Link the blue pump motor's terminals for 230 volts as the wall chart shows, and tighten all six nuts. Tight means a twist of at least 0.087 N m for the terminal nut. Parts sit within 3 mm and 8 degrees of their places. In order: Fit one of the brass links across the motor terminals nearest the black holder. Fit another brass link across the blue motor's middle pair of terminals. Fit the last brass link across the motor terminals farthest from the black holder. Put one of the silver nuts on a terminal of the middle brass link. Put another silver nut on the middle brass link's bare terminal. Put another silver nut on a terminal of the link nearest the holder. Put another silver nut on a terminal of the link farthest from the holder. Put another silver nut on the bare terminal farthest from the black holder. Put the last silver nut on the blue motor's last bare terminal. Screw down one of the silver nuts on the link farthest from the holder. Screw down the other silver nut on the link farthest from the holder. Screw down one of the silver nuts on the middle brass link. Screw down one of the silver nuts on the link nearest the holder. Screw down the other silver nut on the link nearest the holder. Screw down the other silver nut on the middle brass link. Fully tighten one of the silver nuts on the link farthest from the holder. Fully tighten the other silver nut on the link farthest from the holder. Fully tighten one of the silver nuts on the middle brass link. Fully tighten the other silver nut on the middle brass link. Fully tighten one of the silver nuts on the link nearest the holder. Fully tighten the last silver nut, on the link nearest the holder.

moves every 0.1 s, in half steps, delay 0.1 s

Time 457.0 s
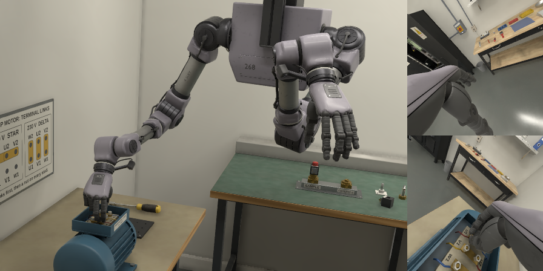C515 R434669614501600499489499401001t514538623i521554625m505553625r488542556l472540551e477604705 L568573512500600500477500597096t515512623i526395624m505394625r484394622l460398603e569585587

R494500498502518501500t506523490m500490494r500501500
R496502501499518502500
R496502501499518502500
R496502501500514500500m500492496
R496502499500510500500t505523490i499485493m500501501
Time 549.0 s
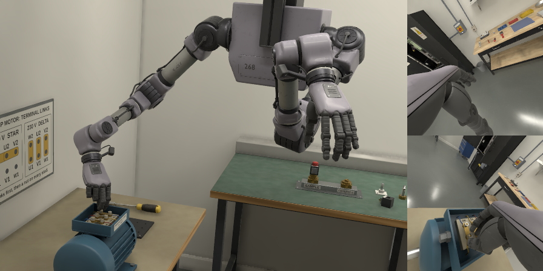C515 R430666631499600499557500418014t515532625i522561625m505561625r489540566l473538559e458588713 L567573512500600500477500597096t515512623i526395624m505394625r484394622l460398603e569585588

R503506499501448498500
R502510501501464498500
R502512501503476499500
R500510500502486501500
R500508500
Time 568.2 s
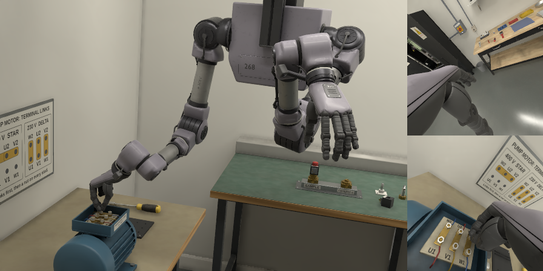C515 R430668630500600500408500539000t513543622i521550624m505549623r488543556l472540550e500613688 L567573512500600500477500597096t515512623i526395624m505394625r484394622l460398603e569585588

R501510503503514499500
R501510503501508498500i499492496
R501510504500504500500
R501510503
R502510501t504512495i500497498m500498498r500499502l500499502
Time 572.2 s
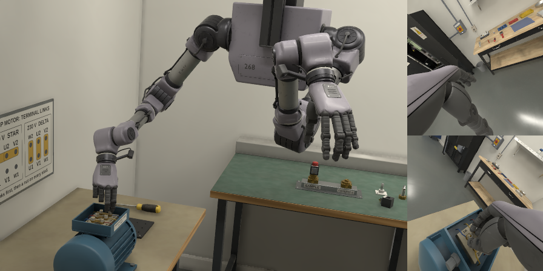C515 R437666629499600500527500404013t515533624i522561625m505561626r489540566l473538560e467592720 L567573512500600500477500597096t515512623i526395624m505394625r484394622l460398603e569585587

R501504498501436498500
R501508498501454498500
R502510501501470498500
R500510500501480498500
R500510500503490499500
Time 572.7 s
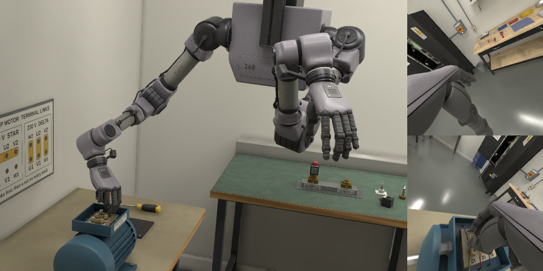C515 R438668628500600499568500426013t515533624i522561625m505561626r489540566l473538560e461593708 L567573512500600500477500597096t515512623i526395624m505394625r484394622l460398603e569585588

hold
R500502500500498500500
hold
hold
hold
R500500500500502500500t500504500i500497500m500496500
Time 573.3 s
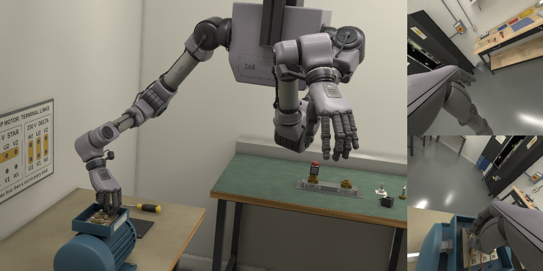C515 R438669628500600500570500429013t515533624i522561625m505561626r489540566l473538560e462595706 L567573512500600500477500597096t515512623i526395624m505394625r484394622l460398603e569585587

Rt500505500i500495500m500494500
Rt500505500
R499500502500502500500t500505500i500495500m500494500
R501500503500506500500t501502499i500499499m500499499
R502500501500512500500t501507497i500496498m500497498r500500499l500500499
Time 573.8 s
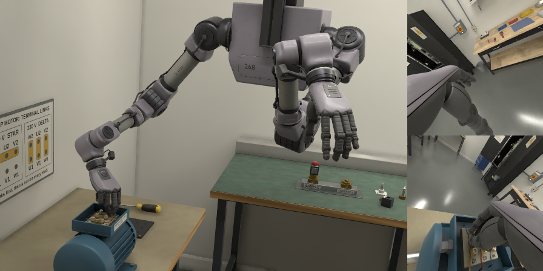C515 R438669628500600500569500427004t514537625i521557626m505555626r489540566l473538560e462594706 L568573512500600500477500597096t515512623i526395624m505394625r484394622l460398603e569585587

R500500500500520500500t502513495i499493497m500494496r500500497l500500497
R500500500500528500500t502514495
R502500501500536500500r500500497
R503500499500540500500r500500497l500500498
R501500498500542500500i499493497m500494497l500500498
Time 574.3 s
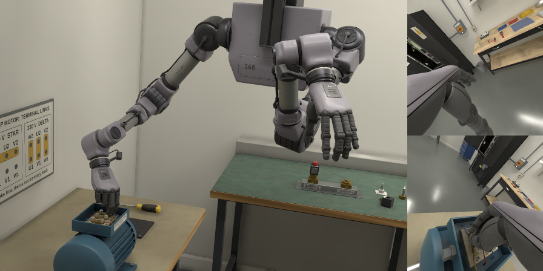C515 R438669629500600500548500413001t515539624i521556625m505554625r489540562l473538557e463593712 L567573512500600500477500597096t515512623i526395624m505394625r484394622l460398603e569585587

R501500498500542500500t502515495i499492497m500493497r500500497l500500498
R501500498499544502500t502512496i499493498m500495498r500501497l500500498
R500500500499544502500l500501498
R500500500498542499500t502514495i499493497m500494497r500501498l500501498
R501500498500542500500t502512495m500495497r500501498l500501498
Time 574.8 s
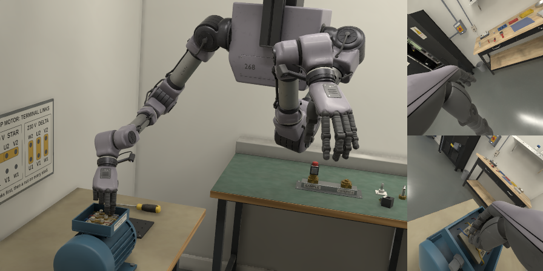C515 R438669629500600500510500401001t515539624i521556625m505554625r488541558l473538553e469594719 L568573512500600500477500597096t515512623i526395624m505394625r484394622l460398603e569585587

R501500498500542500500l500501498
R501502498499542502500t502512496i499494498r500501499
R500502500499542502500t503515495i499494498m500494497r500501499l500501499
R500500500500544500500t503516494i499492498m500493497l500501499
R500500500500544500500t504518493i499491497m500492496
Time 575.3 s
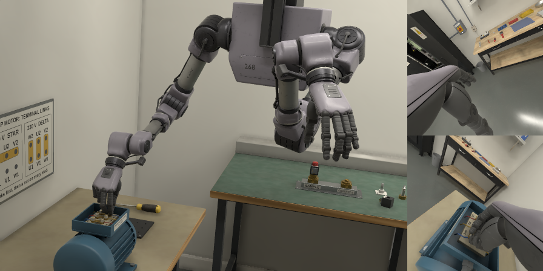C515 R438669628500600500471500404001t514539624i521556625m505554625r488542556l472540551e480598720 L568573512500600500477500597096t515512623i526395624m505394625r484394622l460398603e569585587

R501502498500542500500
R500504500502542501500
R502508501502544501500t502511496i500496498m500494497
R502508501500542500500t503512496i500496498r500500501l500500501
R500508500500544500500t503513495i500495498m500497498
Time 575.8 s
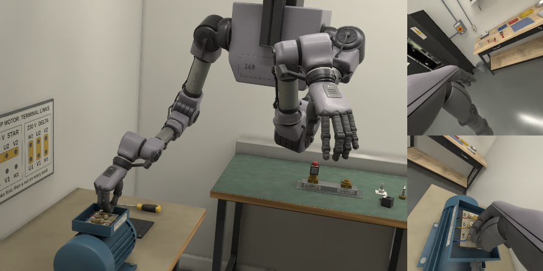C515 R438668628500600500436499423000t514544622i521552624m505549623r488543556l472540551e492604717 L567573512500600500477500597096t515512623i526395624m505394625r484394622l460398603e569585588

R500508500503544499500m500496498
R503508499503544499500
R501508498500544500500t501494502i500504501m500501502r500497510l501497508
R501508498500542500500t502500500i500501500m500501501r500497509
R503508499500542500500t502507498i500497499m500498499r500499505l500499504
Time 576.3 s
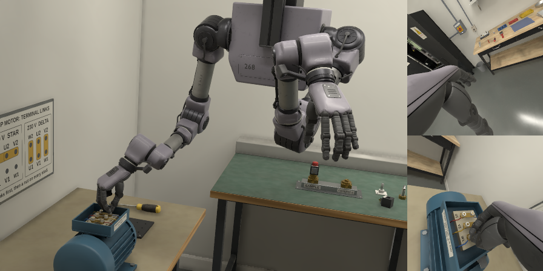C515 R438668628500600499411499454000t514544622i521554624m505551624r489540561l473538555e501608710 L567573512500600500477500597096t515512623i526395624m505394625r484394622l460398603e569585588

R503508499501542498500t503515494i499492497m500494496r500500497l500501498
R503508499501544498500r500500497l500500497
R501508498503544499500r500500497l500500498
R501508498502542501500r500500497l500500498
R501508498500542500500l500500498
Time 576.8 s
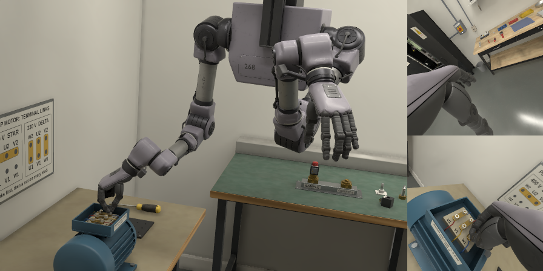C515 R438668628500600500400500493000t514545622i521553624m505550623r489540561l473538555e506611700 L568573512500600500477500597096t515512623i526395624m505394625r484394622l460398603e569585588

R501508498501542498500r500501497l500501498
R498508499501542498500l500501498
R498508499501538498500r500501498l500501498
R498508499501532498500r500501498l500501498
R498508499503522499500
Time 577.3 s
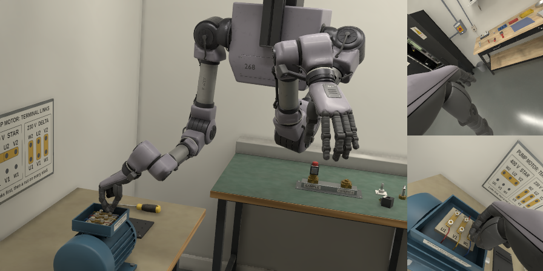C515 R438668628500600499404500529000t514545622i521553624m505550623r488541557l473539552e507613690 L568573512500600500477500597096t515512623i526395624m505394625r484394622l460398603e569585588

R498508499502514501500r500501499l500501499
R500508500500508500500r500501500
Rr500501500
R498508499t503507497i500497499m500498499r500500502l500499502
Rt502497501i500503501m500505501r500498506l500499504
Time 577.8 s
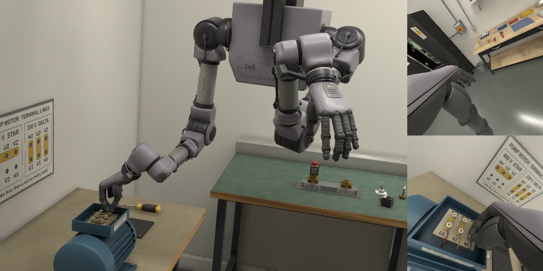C515 R438668628499600499408499538000t514545622i521553624m505550623r488543556l472540551e507613687 L568573512500600500477500597096t515512623i526395624m505394625r484394622l460398603e569585587

Rt501489502i501508501m500510502r500498507l501497506
Rt501488502l501498506
Rt502487503m500506501r500499505l500499505
Rt502487502
Rt501493501
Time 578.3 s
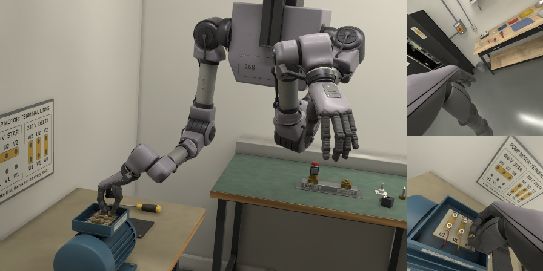C515 R438669628499600500408500538013t515533624i522561625m505560625r489540565l473537559e506613687 L568573512500600500477500597096t515512623i526395624m505394625r484394622l460398603e569585587

Rt499500500
Rt499503500
R500500500t499504500
R500496500
R500494500
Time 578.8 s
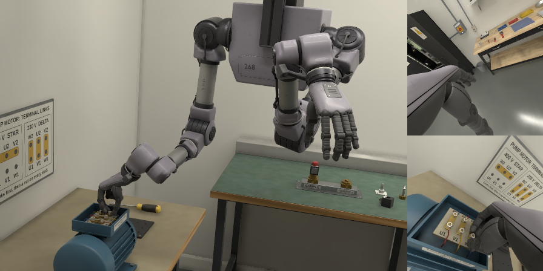C515 R438669628500600500408500538014t515532625i522561625m505561625r489540566l473538560e506613686 L568573512500600500477500597096t515512623i526395624m505394625r484394622l460398603e569585587

R500490500
R499488502
R493488512
R488490526
R486494533
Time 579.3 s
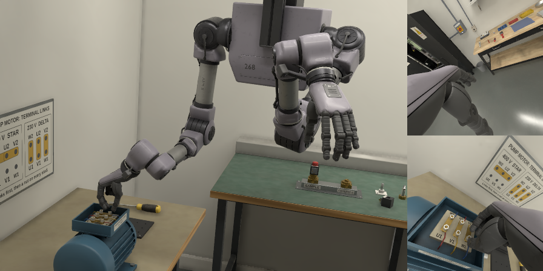C515 R437666629500600500408500538013t515533625i522561625m505561625r489540566l473538560e506613688 L568573512500600500477500597096t515512623i526395624m505394625r484394622l460398603e569585587

R486496531
R491498518
hold
hold
hold
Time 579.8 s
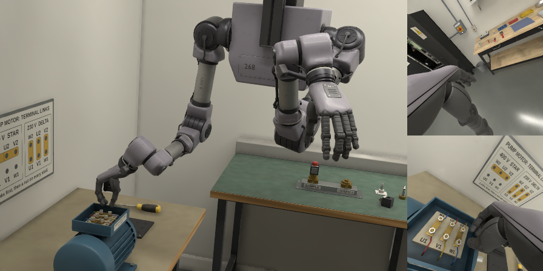C515 R435665634500600500408500538013t515533625i522561625m505561625r489540566l473538560e503612694 L568573512500600500477500597096t515512623i526395624m505394625r484394622l460398603e569585587

R504502495500494500500
R507502486500486500500
R510502478500476500500
R512500473500468500500
R513500477500464500500
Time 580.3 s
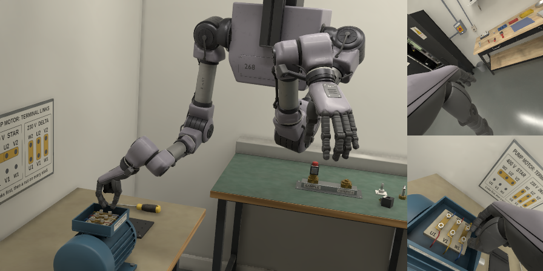C515 R436666631500600500403500525013t515533625i522561625m505561625r489540566l473538560e505612694 L567573512500600500477500597096t515512623i526395624m505394625r484394622l460398603e569585587

R508500484500460500500
R505502493500450500500
R503502499500440500500
R500506500498446499500
R500510500498456499500
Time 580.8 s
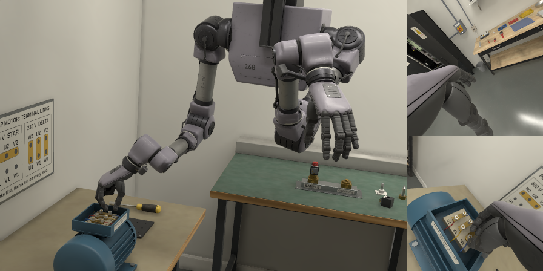C515 R438666628500600501402500480013t515533625i522561625m505561625r489540566l473538560e506611701 L568573512500600500477500597096t515512623i526395624m505394625r484394622l460398603e569585587

R500512500500470500500
R500512500500482500500t500503500m500498500
R500510500498490499500t500506500i500496501m500495500
R500506500t500506500m500495500
Rt500506500i500495500m500495500
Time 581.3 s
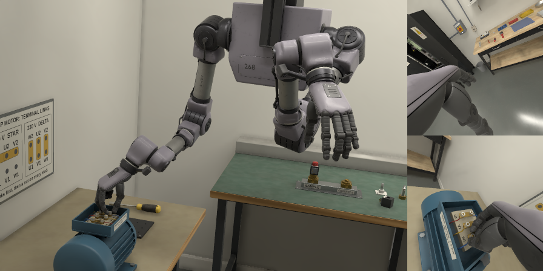C515 R438669628500600500409500460007t515536625i522559626m505558625r489540566l473538560e503609707 L567573512500600500477500597096t515512623i526395624m505394625r484394622l460398603e569585587

Rt500501500i499494500m500495500
Rt500503499i500498499m500497500
R500502500t502514495i500494497m500496497r500500499l500500499
R500502500500502500500t503524491i499491496m500492495r500500497l500500497
Rt504529487i499487495m500489493
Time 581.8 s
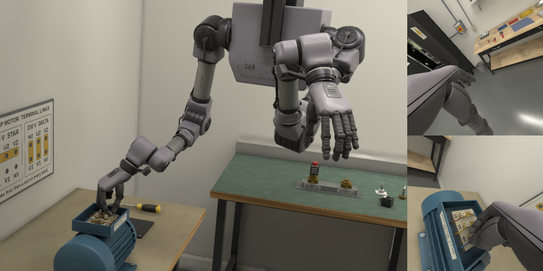C515 R438669628500600500408500460002t515538625i521556625m505554625r489540565l473538559e503609707 L568573512500600500477500597096t515512623i526395624m505394625r484394622l460398603e569585587

R498500499500502500500r500500497
R498500499500504500500t504527488r500500497l500500498
R496500501500508500500l500500498
R496500501500510500500r500500497l500500498
R496500501502514501500r500501497l500500498
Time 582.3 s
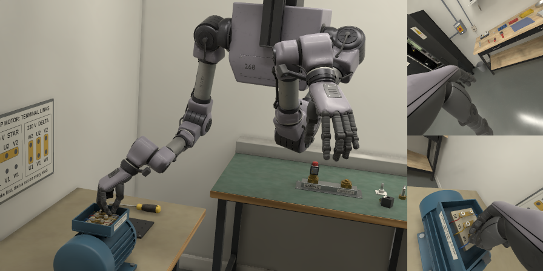C515 R438669628500600499407500464000t514539624i521555625m505554625r489540561l473538555e503609707 L568573512500600500477500597096t515512623i526395624m505394625r484394622l460398603e569585587

R496502501502516501500
R495502502500518500500r500501498l500501498
R495502502500518500500
R494502504500518500500r500501498l500501498
R494502504500518500500
